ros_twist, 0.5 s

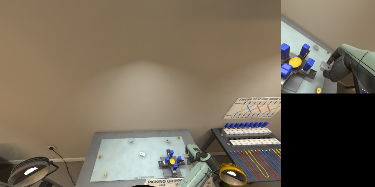R 495 -349 185, 0 -1 -100, 100 2 0, 9, tips 20 38 148, 21 77 149, 8 54 76, -13 51 68. Base. Camera 117 5 1070, 80 5 -60, 7 -100 0

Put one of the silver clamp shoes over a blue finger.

twist: {linear: {x: -0.026, y: 0.042, z: -0.062}, angular: {x: 0.01, y: 0.00, z: 0.12}}
gripper: {position: 0.000}
thumb: {thumb_x: 0.000, thumb_y: 0.000, thumb_z: 0.000}
index: {index_x: 0.000, index_y: 0.000, index_z: 0.000}
middle: {middle_x: 0.000, middle_y: 0.000, middle_z: 0.000}
ring: {ring_x: 0.000, ring_y: 0.000, ring_z: 0.000}
cmd_vel: {linear: {x: 0.000, y: 0.000}, angular: {z: 0.000}}
